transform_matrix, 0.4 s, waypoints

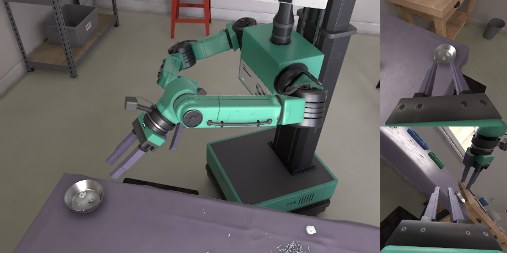R 504 240 730, 51 86 -7, 67 -34 66, 21. L 656 321 777, 74 2 -67, 4 -100 0, 36. Camera 676 917 1402, -24 -71 -66, -94 33 0
right matrix: -0.546 0.667 0.506 0.504 0.383 -0.338 0.860 0.240 0.745 0.663 -0.071 0.730; gripper: 0.021
left matrix: 0.668 0.036 0.744 0.656 0.026 -0.999 0.025 0.321 0.744 0.002 -0.668 0.777; gripper: 0.036

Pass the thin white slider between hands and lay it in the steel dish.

right matrix: -0.545 0.665 0.510 0.505 0.387 -0.340 0.857 0.240 0.744 0.665 -0.073 0.730
left matrix: 0.672 0.035 0.740 0.650 0.025 -0.999 0.024 0.320 0.740 0.003 -0.672 0.782
